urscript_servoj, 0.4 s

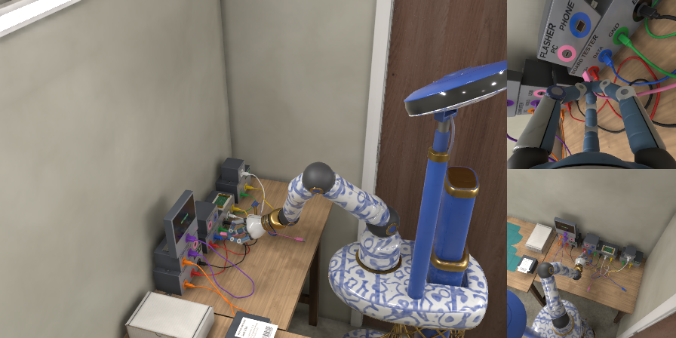R joints -37 41 -46 134 164 53 35, 604 -18 919, 89 0 -46, -46 -2 -89, 0, tips 0 -7 145, 7 4 145, -7 3 145. Torso joints 507. Base. Camera 140 1453 2189, 20 -82 -54, -98 -21 -4
servoj([-0.6508, 0.7223, -0.7998, 2.3463, 2.8554, 0.9251, 0.6040])
rq_move(255)
set_thumb([0.000, -0.007, 0.145])
set_index([0.007, 0.004, 0.145])
set_middle([-0.007, 0.003, 0.145])
set_torso([0.507])
set_base([0.000, 0.000, 0.0000])

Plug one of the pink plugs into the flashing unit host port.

servoj([-0.9316, 0.7810, -1.0135, 2.3308, 2.8590, 0.8129, 0.7796])
set_thumb([0.000, 0.000, 0.141])
set_index([-0.005, -0.002, 0.138])
set_middle([0.006, -0.003, 0.138])
set_base([0.000, 0.000, 0.0001])
